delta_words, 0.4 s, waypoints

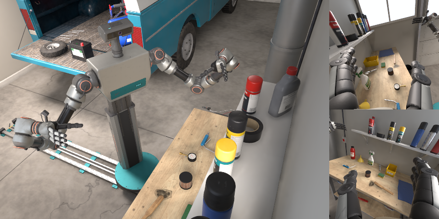R -466 794 815, 98 7 -17, -14 -32 -94, 126, tips 0 -75 145, 23 74 147, 0 74 147, -23 74 147. L 228 794 1225, -45 7 -89, -84 29 45, 126, tips 0 76 145, 23 -74 147, 0 -74 147, -23 -74 147. Base. Camera 2193, -4 64 77, 100 6 0

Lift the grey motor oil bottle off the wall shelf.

R left 1 away 1 L left 1 up 1 away 1 tipaway 0 B550526458
